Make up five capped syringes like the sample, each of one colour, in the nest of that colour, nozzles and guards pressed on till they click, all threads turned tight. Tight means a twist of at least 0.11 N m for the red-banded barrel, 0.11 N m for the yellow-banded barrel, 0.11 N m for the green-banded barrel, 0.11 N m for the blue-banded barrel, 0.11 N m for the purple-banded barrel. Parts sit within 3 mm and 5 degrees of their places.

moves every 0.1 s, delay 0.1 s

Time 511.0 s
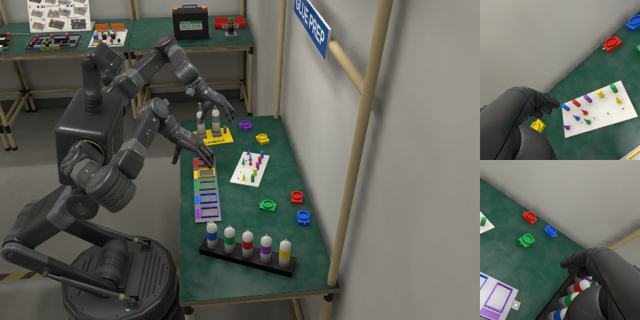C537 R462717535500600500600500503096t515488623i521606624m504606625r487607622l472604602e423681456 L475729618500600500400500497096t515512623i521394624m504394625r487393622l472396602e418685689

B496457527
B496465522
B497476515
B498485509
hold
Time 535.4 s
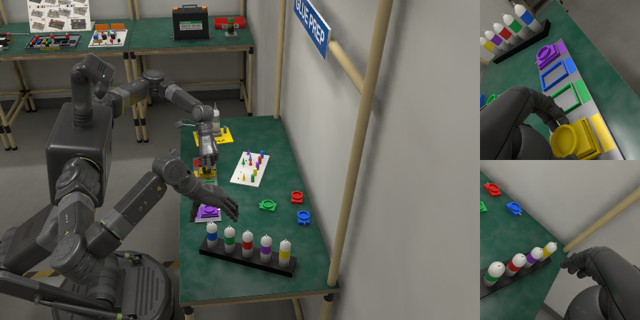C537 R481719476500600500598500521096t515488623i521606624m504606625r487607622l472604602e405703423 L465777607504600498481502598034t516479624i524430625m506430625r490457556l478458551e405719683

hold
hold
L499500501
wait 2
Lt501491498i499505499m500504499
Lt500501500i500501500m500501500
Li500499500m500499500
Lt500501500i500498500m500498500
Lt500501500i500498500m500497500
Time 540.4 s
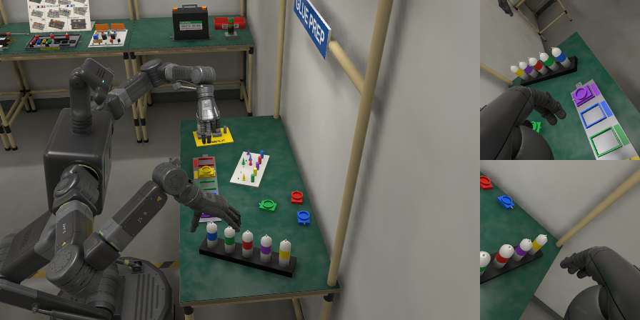C537 R483719463500600500598500521096t515488623i521606624m504606625r487607622l472604602e406704412 L468730594500600500481500598059t515490624i524417626m507416625r490459566l479461560e411702670

B504439499
B503436499
B504436499
B503438498
B503443499
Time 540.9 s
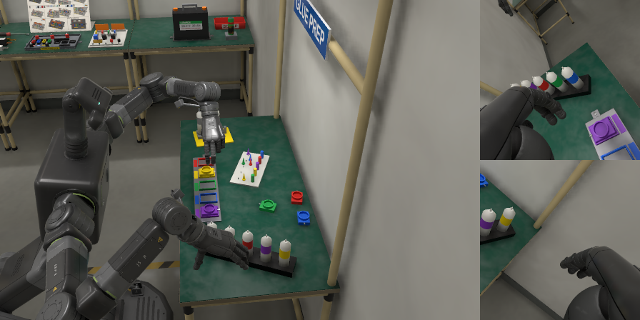C537 R489719427500600500598500520096t515488623i521606624m504606625r487607622l472604602e412703375 L474730558500600500482500598059t515490624i524417626m507416625r490459566l479461560e418702633

B503449499
B503458499
B502469499
B501480500
hold
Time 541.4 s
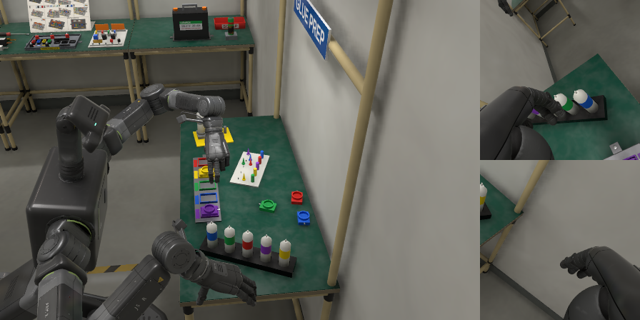C537 R492719407500600500598500520096t515488623i521606624m504606625r487607622l472604602e415703355 L478730538500600500482500598059t515490624i524417626m507416625r490459566l479461560e421702613

hold
hold
hold
hold
hold
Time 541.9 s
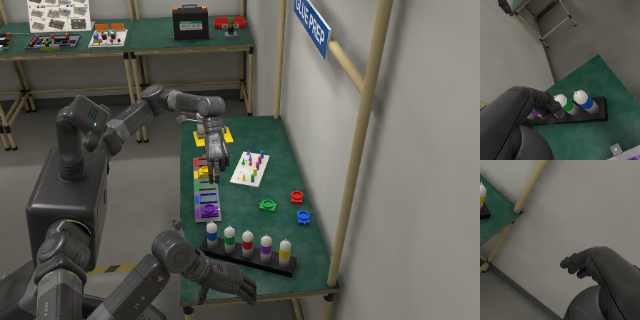C537 R492719408500600500598500520096t515488623i521606624m504606625r487607622l472604602e415703355 L477730539500600500482500598059t515490624i524417626m507416625r490459566l479461560e421702613

hold
hold
hold
L507499504500492500500
L515500507500484500500
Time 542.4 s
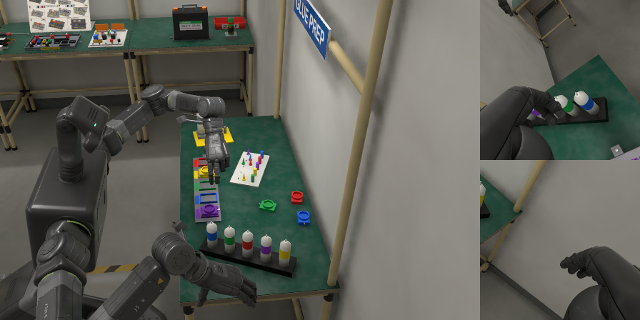C537 R492719407500600500598500520096t515488623i521606624m504606625r487607622l472604602e415703355 L478730539500600500479500598059t515490624i524417626m507416625r490459566l479461560e421702613

L525501510500475500500
L531503513500469500500
L536505515500463500500
L537508515500461499500e501492498
L538511515500460499500e504491496
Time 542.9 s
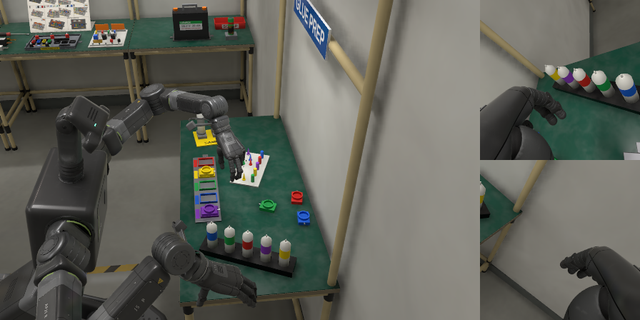C537 R492719407500600500598500520096t515488623i521606624m504606625r487607622l472604602e415703355 L494733545499600500432499573059t515490624i524417626m507416625r490459566l479461560e421700612

L537513515500460499500
L536516514500460499500
L535518514501460499500
L533522513501460500500
L531526513500459500500e525497479
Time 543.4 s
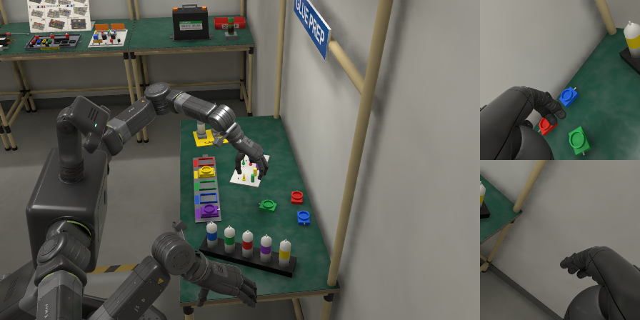C537 R492719407500600500598500520096t515488623i521606624m504606625r487607622l472604602e415704355 L512741552499600500401499514059t515490624i524416626m507416625r490459566l479461560e428698607

L528529511500459499500e526500477
L525531510501460499500
L521534508501461500500
L517536508501462500500
L512534505501466499500
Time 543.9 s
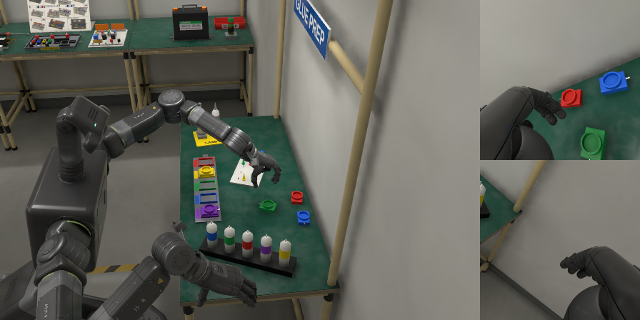C537 R492719407500600500598500520096t515488623i521606624m504606625r487607622l472604602e415703355 L524755556499600499411499454059t515490624i524416626m507416625r490459566l479461560e439699597

L506529503501471499500e521513474
L502522502500478500500e516510479
L501515502500484500500e510507485
L500509501500491500500e505503491
L499503500e503502495
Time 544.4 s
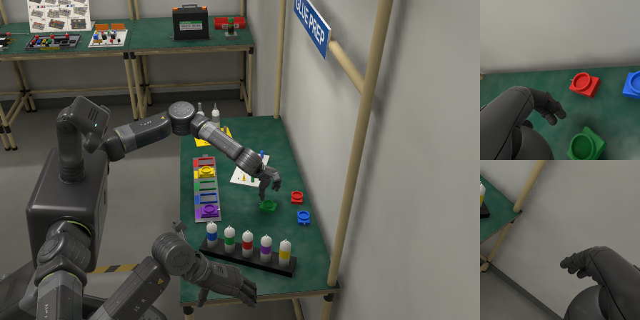C537 R492719407500600500598500520096t515488623i521606624m504606625r487607622l472604602e415703355 L527768557500600500437500422059t515490624i524416626m507416625r490459566l479461560e448705586

hold
hold
hold
L499506501
L499512501
L499518501
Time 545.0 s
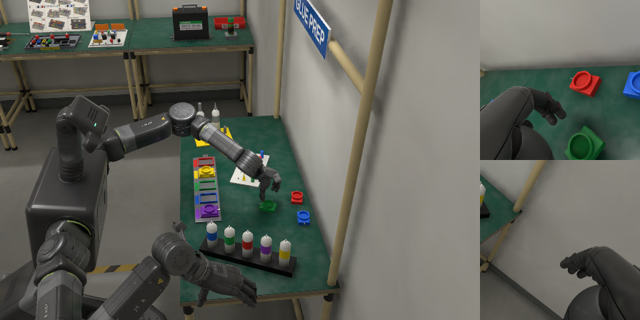C537 R492719407500600500598500520096t515488623i521606624m504606625r487607622l472604602e415703355 L527770557500600500438500421059t515490624i524416626m507416625r490459566l479461560e449707585

L499518501
L499516501
L499513501
L499510501
L499507500
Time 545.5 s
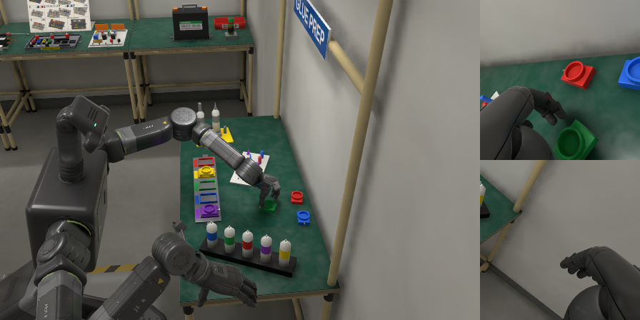C537 R492719407500600500598500520096t515488623i521606624m504606625r487607622l472604602e415703355 L527777558500600500438500421059t515490624i524416626m507416625r490459566l479461560e449711585

L499504500
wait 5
L499498501
hold
L499498501
hold
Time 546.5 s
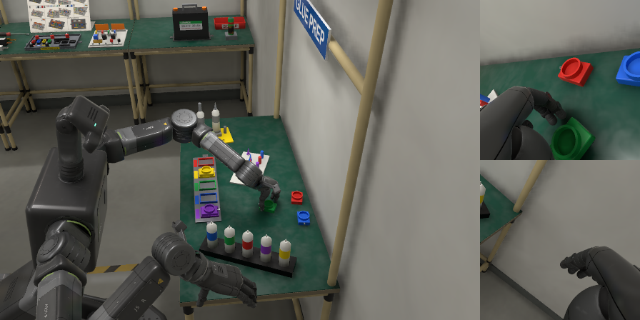C537 R492719407500600500598500520096t515488623i521606624m504606625r487607622l472604602e415703355 L527779557500600500438500422059t515490624i524416626m507416625r490459566l479461560e449712585

hold
Lt500495500i500505500m500505500
hold
Lt500495500i500505500m500505500
Lt500496500i500505500m500505500
Lt500496500i500506500m500505500
Lt500496500i500506500m500505500
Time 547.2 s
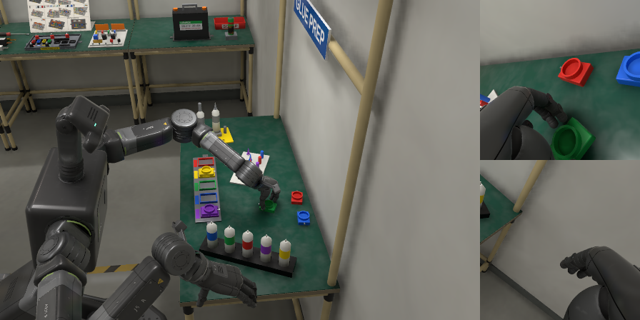C537 R492719407500600500598500520096t515488623i521606624m504606625r487607622l472604602e415703355 L527779557500600500438500422045t515484624i524424626m507424625r490459566l479461560e449712585

Lt500496500i500506500m500505500
Lt500496500i500506500m500505500
Lt500501500i500501500m500505500
Lm500502500
Lt501492499i499505499m500502499r500500499l500500499
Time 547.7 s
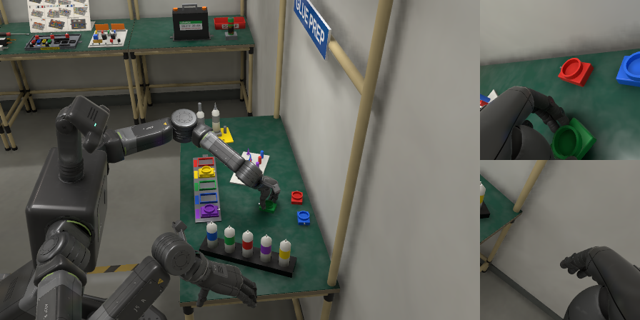C537 R492719407500600500598500520096t515488623i521606624m504606625r487607622l472604602e415703355 L527779557500600500438500422038t515483625i524429626m506430626r490459566l479461560e449712585

Lt501484497i499508498m500504498r500500497l501500497
Lt501482497i499509498m500506498
Li499510498m499507498r500500497l501499497
L498495501500502500500t502484497r500500497l501500497
L497488501500505500500t503484497r500500497l500500498e496491506
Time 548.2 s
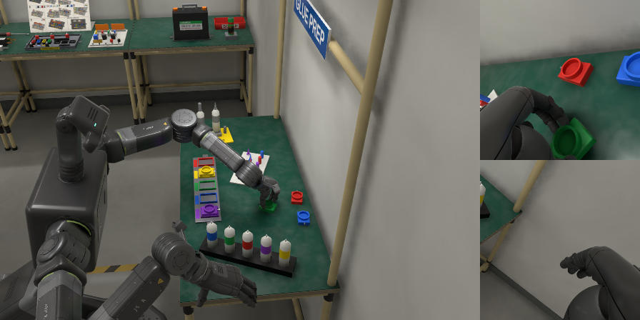C537 R492719407500600500598500520096t515488623i521606624m504606625r487607622l472604602e415703355 L527779558500600500438500422035t514480624i524430626m506430625r490459563l479460556e449712585

L492482504500513500500t503483497i498511498m500507498r500500497l500500498e489487517
L485482509500523500500r500500497l500500498e479487531
L477485513500531500500i498511497l500499498e469491541
L472488515500536500500t502482496r500499497l500499498e460492545
L470489515499538500500e456495543
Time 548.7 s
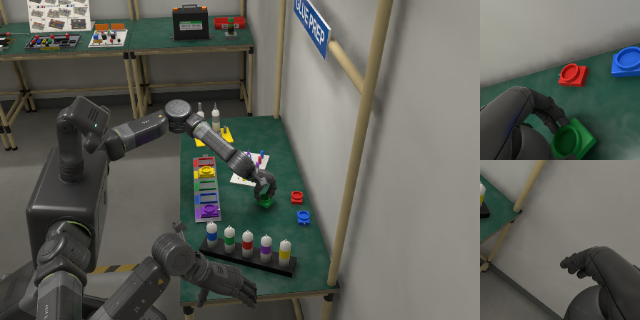C537 R492719407500600500598500520096t515488623i521606624m504606625r487607622l472604602e415703355 L520772561500600501415500447034t515480624i524431626m506431625r490459559l479460553e437706600

L469492516499539500500t502484497m500506498l500499499e453498540
L468494517499540500500t502482496m500507497r499499499l500499499e453501535
L468494517500540500500
L468496517500539501500
L469497516500539501500
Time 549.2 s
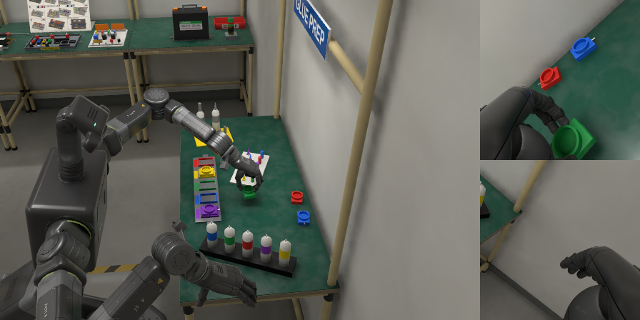C537 R492719407500600500598500520096t515488623i521606624m504606625r487607622l472604602e415703355 L505769568500600500401500512034t515480624i524431626m506431625r490458556l478459551e415706617

L470497516500539500500
L470497515499538500500
L470498516499538500500
L469498516500539500500
L468499516500540501500
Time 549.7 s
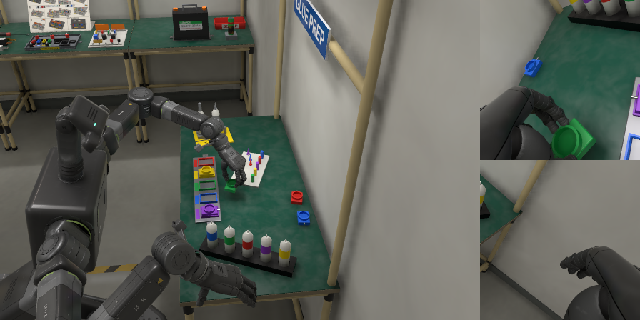C537 R492719407500600500598500520096t515488623i521606624m504606625r487607622l472604602e415703355 L492768575500600500424500565034t515480624i524431626m506431625r490458556l478459551e404709621

L468499515500540501500e497502501
L468500515500540501500
L469502515500539501500
L471504515500537501500
L474505513500533501500
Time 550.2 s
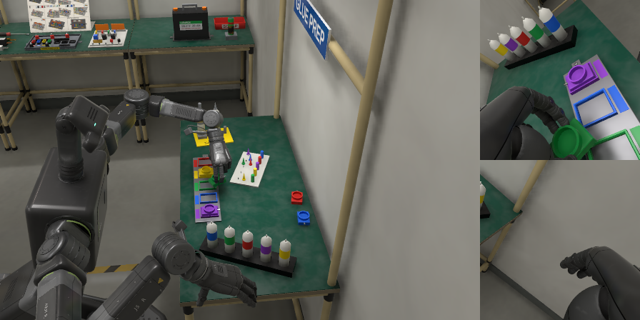C537 R492719407500600500598500520096t515488623i521606624m504606625r487607622l472604602e415703355 L477768583501600500481500598034t515480624i524431626m506431625r490458556l478459551e400711622

L479506510500527501500
L485506506501520501500t501482496m500506499r500499499
L491505504501513501500t501484497m500505499
L496502502501507501500t500488497i499508498m501504499e504497499
Lt501488498
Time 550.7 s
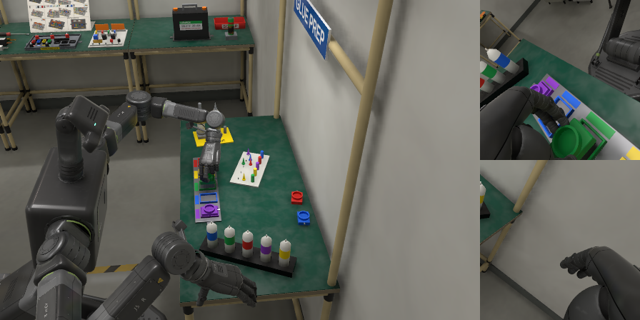C537 R492719407500600500598500520096t515488623i521606624m504606625r487607622l472604602e415703355 L468771587500600500523500597034t514480624i524431626m506431625r490457556l478459551e402713622

hold
Lm500504499
hold
hold
hold
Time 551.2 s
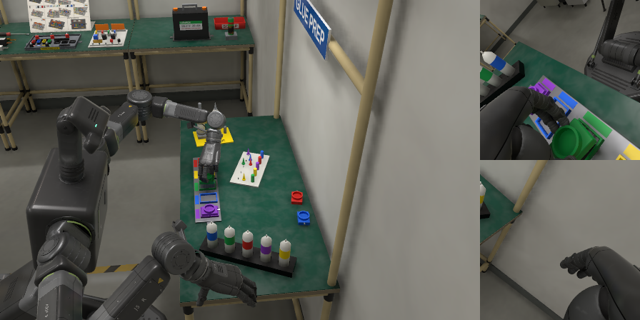C537 R492719407500600500598500520096t515488623i521606624m504606625r487607622l472604602e415704355 L467772588500600500525500597034t514480624i524431626m506431625r490457556l478459551e403712622

L499500499
hold
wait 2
L500502499499495500500
L500506498498491500500t503487498
L500510499498492501500
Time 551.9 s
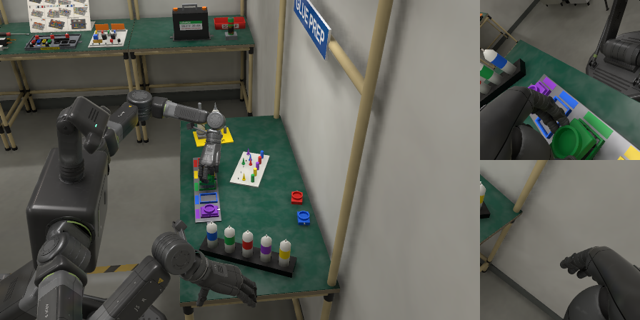C537 R492719407500600500598500520096t515488623i521606624m504606625r487607622l472604602e415704355 L468773587499600499519501598034t514480624i524431626m506431625r490457556l478459551e402713622

L500510499499496500500
L499509500500499500500
L499506500
L499503500
hold
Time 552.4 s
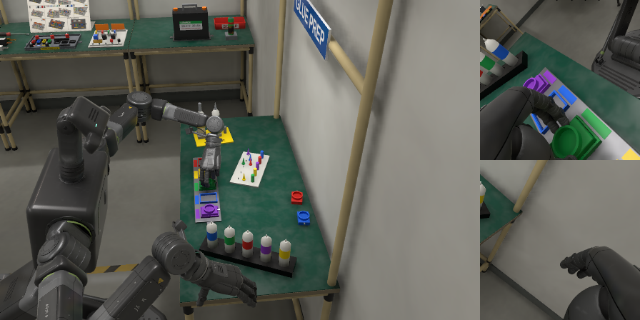C537 R492719407500600500598500520096t515488623i521606624m504606625r487607622l472604602e415704355 L468777587499600498516502599034t515480624i524431626m506431625r490457556l478459551e402714622

Lt502486497i498509498
Lt502487498i498508498
hold
Lt501493499i499504499m500502499
Lt501500500i501500500m500501500
Lt500501500i500499500m500499500
Lt500501500i500498500m500498500
Lt500502500i500498500m500497500
Lt500503500i500497500m500497500
Lt500507500i500491500m500491500r500501504l500500502
Lt500508500i500489500m500489500l500501503
Lt501505500r500503504l501502506
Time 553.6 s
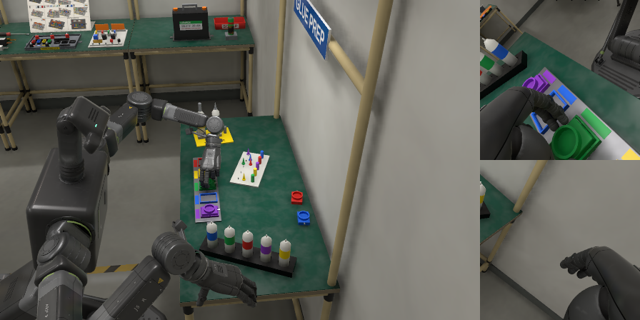C537 R492719407500600500598500520096t515488623i521606624m504606625r487607622l472604602e415704355 L468778587499600498516502599049t514487625i524423626m506423625r490458558l478459552e402714622

Li499496500r500501505
Lr500501505l500500503
Lr500500504l500500502
Ll500500502
Lr500500502
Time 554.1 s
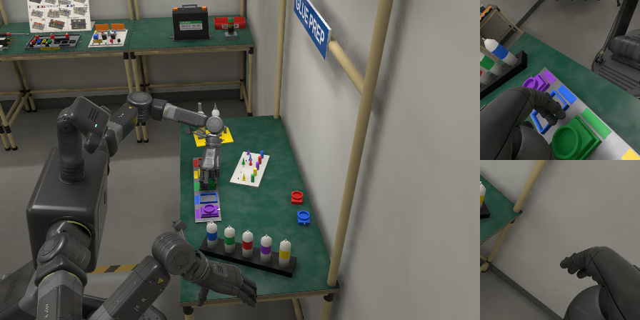C537 R492719407500600500598500520096t515488623i521606624m504606625r487607622l472604602e415704355 L468777587499600498516502599059t515490625i523417626m506417625r490460565l478460558e402714622

L499495500r500500501
L499488500
L505481499500498500500
L516477496500494500500
L530478493501490499500
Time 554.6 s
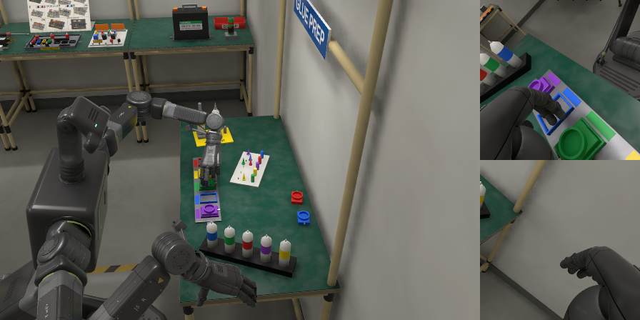C537 R492719407500600500598500520096t515488623i521606624m504606625r487607622l472604602e415704355 L470772587499600498512502599059t515490625i523417626m506417625r490460566l478460559e403713622

L541483491501488499500e526493490
L543489491501488500500e530494487
L539493492501489500500e529495487
L531497493501491499500
L524498495501493499500
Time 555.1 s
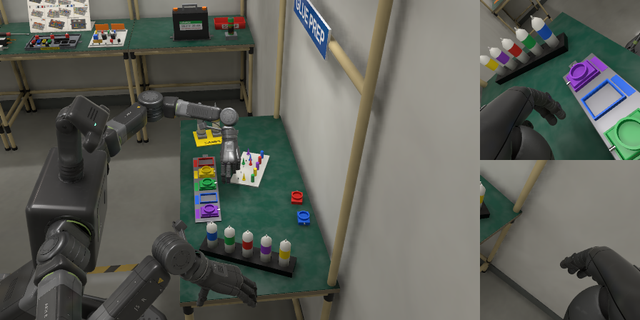C537 R492719407500600500598500520096t515488623i521606624m504606625r487607622l472604602e415704355 L490767583499600500493500600059t515490625i523417626m506417625r490460566l478460559e416710616

L516498497500495499500
L507499499
hold
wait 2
Lt500502500i500496500m500505498
Lt500509501i497489501m499518489
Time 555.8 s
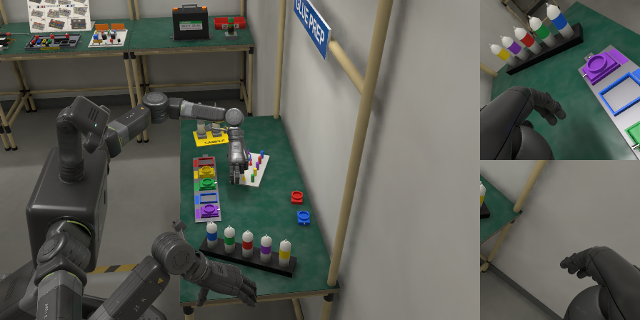C537 R492719407500600500598500520096t515488623i521606624m504606625r487607622l472604602e415704355 L494766582500600500489500599059t515490625i523417626m506417625r490460566l478460559e419711615

Lt500516500i494483499m499536469
Lt500518498i493483497m500532461
Lt500513498m501518464
Li497495499
hold
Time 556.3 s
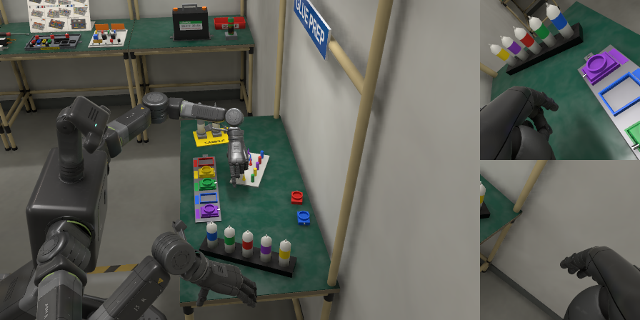C537 R492719407500600500598500520096t515488623i521606624m504606625r487607622l472604602e415704355 L494766582500600500489500599071t515511623i516395624m506456580r490460566l478460559e419711615

Lm500500497
hold
hold
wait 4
L505499499500492501500t500492502i500508502
L512499497500484501500t500486502i500514502
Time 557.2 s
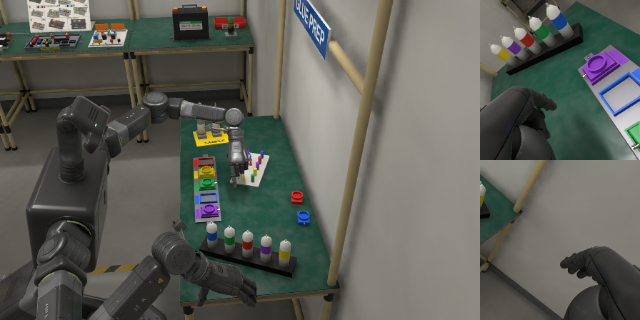C537 R492719407500600500598500520096t515488623i521606624m504606625r487607622l472604602e415704355 L494766582500600500488500599072t515512623i515395624m506456575r490460566l478460559e419711615

L520499496500475501500t500485501i500516501
L524499496499468502500t500489500i500511500e501495499
L528499496499463502500t500491500i500503500e503493498
L530498495499461502500t500496500i500504500e504491497
L530499494498460501500t500499500i500499500e504491497
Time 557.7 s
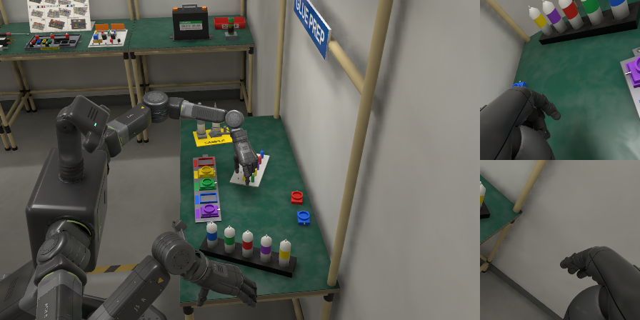C537 R492719407500600500598500520096t515488623i521606624m504606625r487607622l472604602e415703355 L505767580496600498442500582044t515493625i515412626m506456575r490460566l478460559e421708614

L531499494498460501500t500497500i500505500m500500499r500500499e508488494
L530499495498460500500t499500500i500501500r500499500e512483491
L530499495498460500500t500499500i500502500r500499500e516481487
L529499495498460500500t500491499i500508499m500500498r500500499l501500499
L530499495498460500500t500502500i500500499m500500501r500501500l501501500
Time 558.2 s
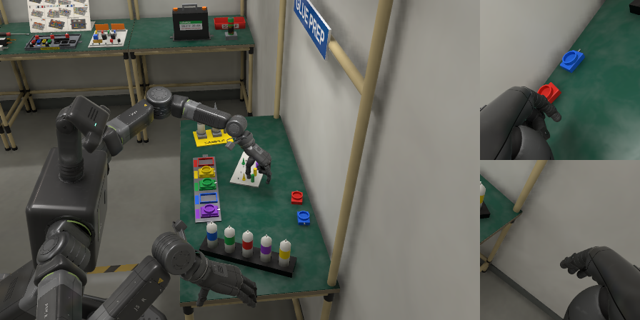C537 R492719407500600500598500520096t515488623i521606624m504606625r487607622l472604602e415703355 L519767577497600492406500533040t515491625i515416626m506456574r490459566l478460559e425702610

L530499495498460500500t500494500i500506500m500501500r500500499e526489476
L530499495498459499500t500503500i500496500m500500501r500500501l500500501
L530500495498459499500
L530499495498459498500i500496500
L529501495498460498500
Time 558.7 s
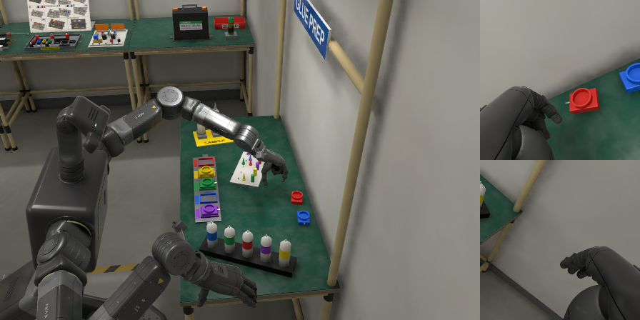C537 R492719407500600500598500520096t515488623i521606624m504606625r487607622l472604602e415703355 L536767574505599488409499459038t515489625i515417625m506456574r490460566l479461560e441697594

L527501495498461498500e533505452
L524501495499466498500
L520500496499471498500
L514502497499478499500
L510502498500484499500
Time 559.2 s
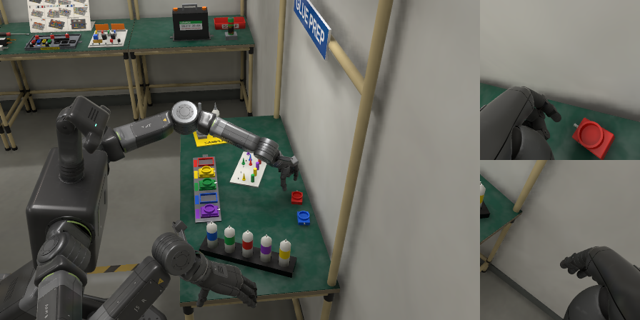C537 R492719407500600500598500520096t515488623i521606624m504606625r487607622l472604602e415703355 L549768572514599491446500416039t515490624i515416625m506456574r490460566l479461560e454702573

L505501499500491499500
hold
hold
hold
hold
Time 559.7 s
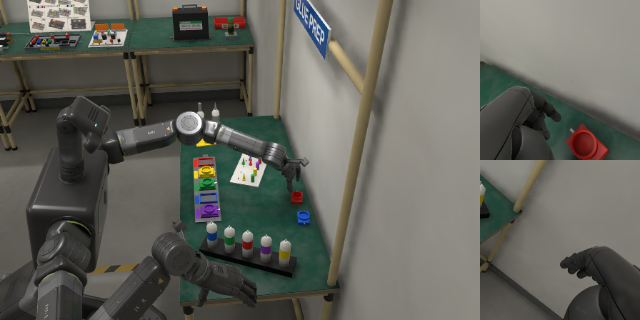C537 R492719407500600500598500520096t515488623i521606624m504606625r487607622l472604602e415703355 L552769571516598492456500410039t515490624i515416625m506456574r490460566l479461560e456704569

L501505500
L503511499
L504516497
L505516498
L504515498
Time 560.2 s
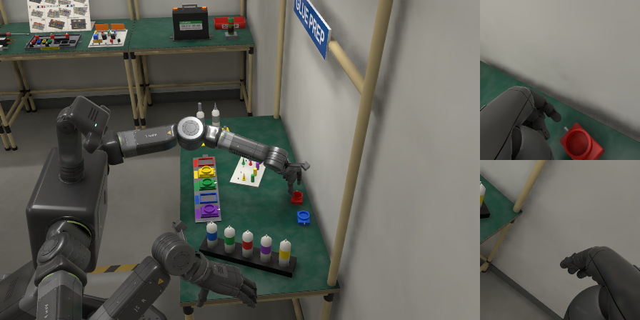C537 R492719407500600500598500520096t515488623i521606624m504606625r487607622l472604602e415703355 L553773571515599492456500410039t515490624i515416625m506456574r490460566l479461560e457708566

L503512499
L502509499
L501507499
hold
hold
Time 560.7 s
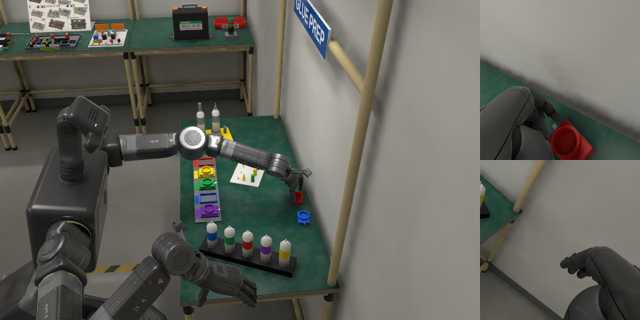C537 R492719407500600500598500520096t515488623i521606624m504606625r487607622l472604602e415703355 L555779570515598492456500410039t515490624i515416625m506456574r490460566l479461560e459714561

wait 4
L498498502
hold
hold
hold
Lt500497500i500503500
Lt500494500i500505500
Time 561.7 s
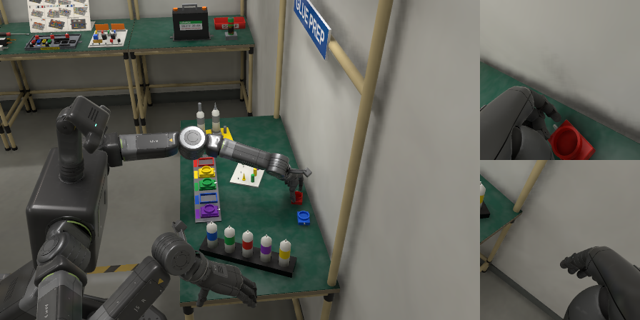C537 R492719407500600500598500520096t515488623i521606624m504606625r487607622l472604602e415703355 L555779570516598492456500410038t515490624i515417625m506456574r490460566l479461560e459714561

Li500505500
Lt500496500i500505500
Lt500497500i500505500
Lt500497500i500505500
Lt500496500i500505500
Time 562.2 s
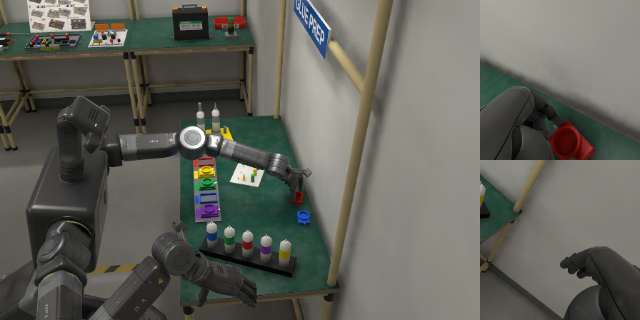C537 R492719407500600500598500520096t515488623i521606624m504606625r487607622l472604602e415703355 L555779570516598492456500410027t515483624i515425625m506456574r490460566l479461560e459714561

Lt500496500i500505500
Lt500496500i500505500
Lt500499500i500501500
Lt501493499i501507499m500500499r500500499l500500499
Lt501486497i502513497m500500497r500500497l500500497
L499498501500501500500t501483496i502517496l501500497
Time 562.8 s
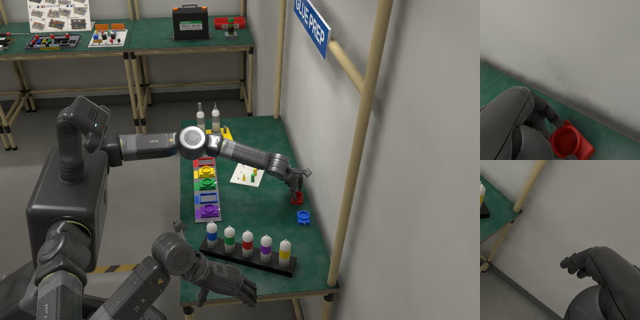C537 R492719407500600500598500520096t515488623i521606624m504606625r487607622l472604602e415703355 L555779570516598492456500410022t515480624i516429625m506456573r490460565l479461558e459714561

L498489501m500500497r500500497
L495478503500503500500t501483496i501518495m500500497r500500497l501499498
L488470508500507500500m500500497l501500498
L479470514500511500500m500500497r500500497l500500498
L468471521500515500500i503517496m500500497l500500498
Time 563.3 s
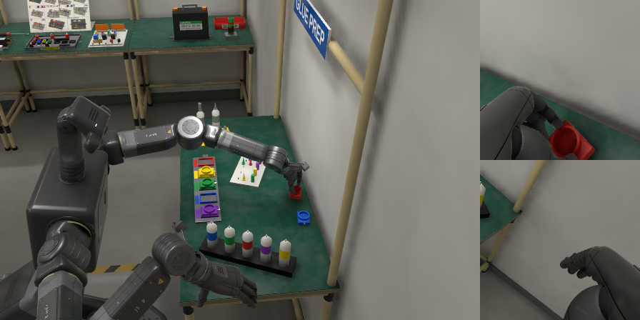C537 R492719407500600500598500520096t515488623i521606624m504606625r487607622l472604602e415703355 L551770572515599492448500415021t515479624i514429625m506456568r490460561l479460555e455705573

L458474528500518500500m500500497r500499497l500500498
L450479532499520500500
L445483534499522500500m500500497r500499498l500499498
L443487534499523501500
L442490536500523501500e435500552
